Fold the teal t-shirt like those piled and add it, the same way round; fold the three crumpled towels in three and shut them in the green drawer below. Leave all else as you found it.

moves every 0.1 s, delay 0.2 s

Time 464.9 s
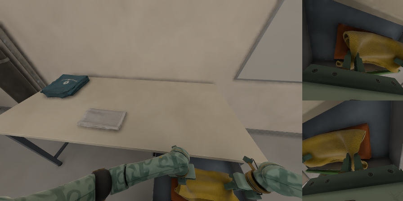C539 R590655276473596503595527485010e635557226 L540656284527596495595472486011e454610271 E507540

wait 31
R500503499 L500502498500500501500
R500506498 L500505497
R500510497 L500509496
R500513496 L499512495501501500500
R500515497501500499500 L499513496
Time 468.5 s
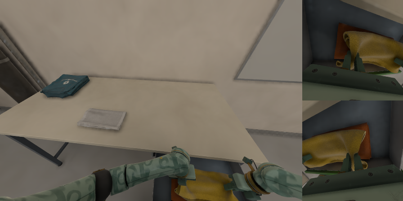C539 R590656276473596504595527485010e635558227 L540658284526596495595473486011e455610270 E507540

R499515498e498506507 L499513497
R500515500 L499514499500500501500
R501514501 L499515501
R500514501499501499500 L500514502
R500514502 L500514502501500501500
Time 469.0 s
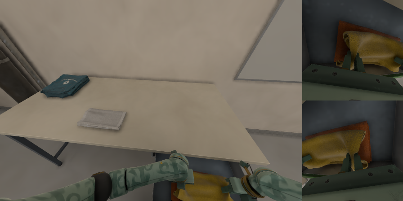C539 R590664275474596504595527486010e634561229 L540665282526597496595474486011e455611269 E507540

R500514503500500499500 L500514503
R501513504500500498500 L500513504
R501510504 L500510504
R501507503 L500507503500500501500
hold
